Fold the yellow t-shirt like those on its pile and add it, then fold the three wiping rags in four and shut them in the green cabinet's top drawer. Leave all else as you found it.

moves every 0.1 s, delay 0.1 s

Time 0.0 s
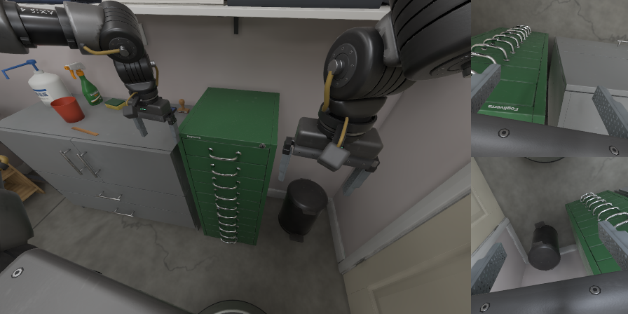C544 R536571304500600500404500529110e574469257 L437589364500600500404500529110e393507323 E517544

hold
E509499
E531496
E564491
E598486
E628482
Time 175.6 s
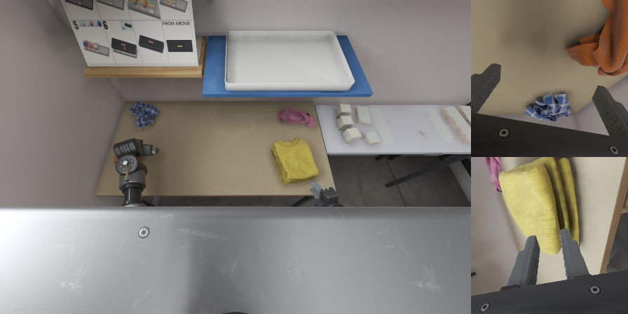C564 R581687307481557580513582444026e637606236 L384690346476589539404483480110e425640252 E500564

L485489444489472486500
L492489452492476486500
L497490461494480488500
L501491471495484490500
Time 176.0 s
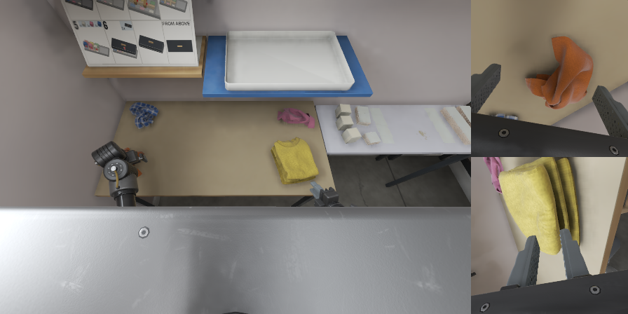C564 R581687307481557580513582444026e637606236 L380687329482596523412494453110e424640249 E500564

L501493481496490493500
L501496489498494495500
L500499495
hold
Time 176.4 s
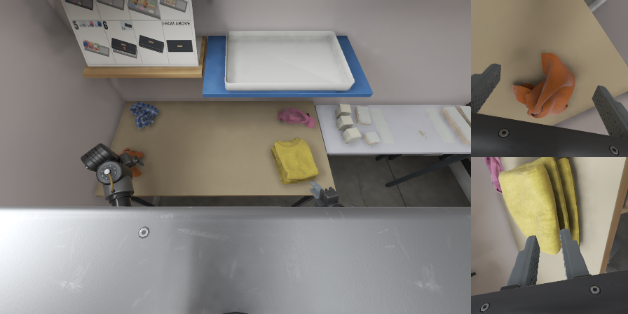C564 R581687307481557580513582444026e637606236 L381684322488598517418500443110e424641247 E500564

hold
R495498500499501501518
R491497500497503502500
R487496500495504503500
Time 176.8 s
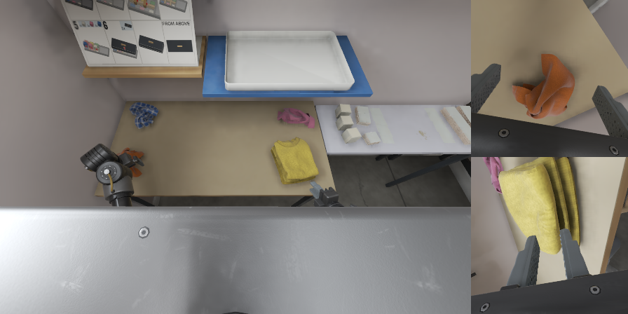C564 R579687307481558579512581443039e637606236 L381684322488598517418500442110e424641247 E500564

R487496500495505503500 L500500500
R487496500495505503500
R488496500496505503500
R488496500496504503500
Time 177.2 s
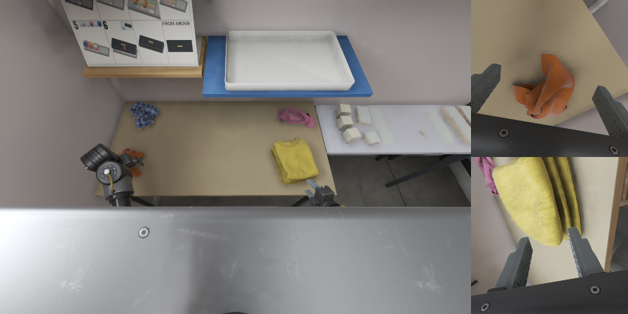C564 R575686307484562577506578438044e636608237 L381684322488598517418500442110e424641246 E500564

R488496501496504504500e497504506
R487496501495504504500
R487496501495505503500
R487497500495505503500
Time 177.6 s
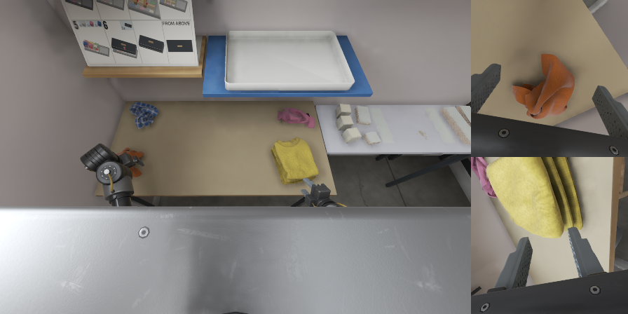C564 R570684307485566573498574433044e634610238 L381684322488598517418500442110e424641246 E500564

R487496500495505503500
R488496500495504503500
R487496500495504503500
R488496500496504503500
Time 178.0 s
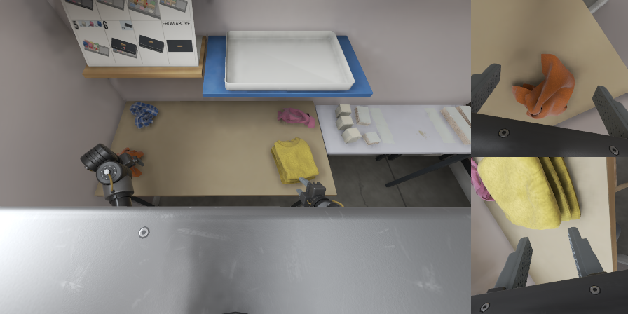C564 R565683308487570570491569428044e631612239 L381684322488598517418500442110e424641247 E500564

R487496500496504503500
R487496500496504503500
R487496500495505503500
R487496500495505503500
